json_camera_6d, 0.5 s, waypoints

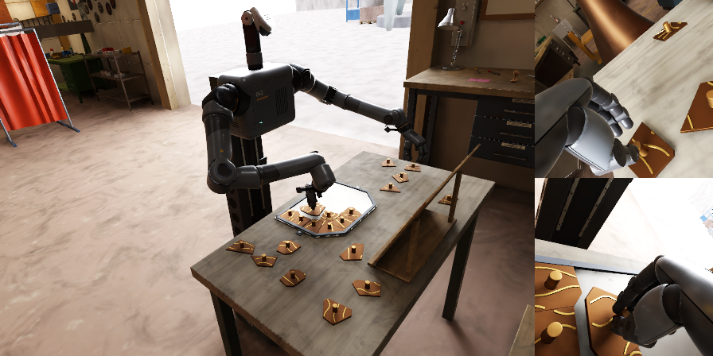R 182 108 1363, 9 84 54, -13 -52 84, 4, tips 17 35 123, 24 55 124, 6 56 125, -13 42 57. L 702 -96 1607, 14 90 41, -68 -21 70, 21, tips 17 -28 124, 25 -66 125, 6 -65 125, -13 -40 66. Base. Camera 802, -10 -88 -47
{"right": {"position": [0.182, 0.108, 1.363], "rotation": [-0.988, 0.142, -0.061, -0.127, -0.524, 0.842], "gripper": 0.004, "thumb": [0.017, 0.035, 0.123], "index": [0.024, 0.055, 0.124], "middle": [0.006, 0.056, 0.125], "ring": [-0.013, 0.042, 0.057]}, "left": {"position": [0.702, -0.096, 1.607], "rotation": [-0.721, 0.378, -0.581, -0.678, -0.214, 0.703], "gripper": 0.021, "thumb": [0.017, -0.028, 0.124], "index": [0.025, -0.066, 0.125], "middle": [0.006, -0.065, 0.125], "ring": [-0.013, -0.040, 0.066]}, "base": [0.000, 0.000, 0.000]}

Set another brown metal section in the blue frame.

{"right": {"position": [0.182, 0.109, 1.363], "rotation": [-0.988, 0.143, -0.055, -0.123, -0.524, 0.843], "gripper": 0.000, "thumb": [0.019, 0.052, 0.117], "index": [0.023, 0.047, 0.121], "middle": [0.006, 0.046, 0.120], "ring": [-0.013, 0.042, 0.057]}, "left": {"position": [0.701, -0.094, 1.607], "rotation": [-0.717, 0.386, -0.580, -0.681, -0.209, 0.702], "gripper": 0.021, "thumb": [0.017, -0.028, 0.124], "index": [0.025, -0.066, 0.124], "middle": [0.006, -0.065, 0.125], "ring": [-0.013, -0.041, 0.066]}, "base": [0.000, 0.000, 0.000]}
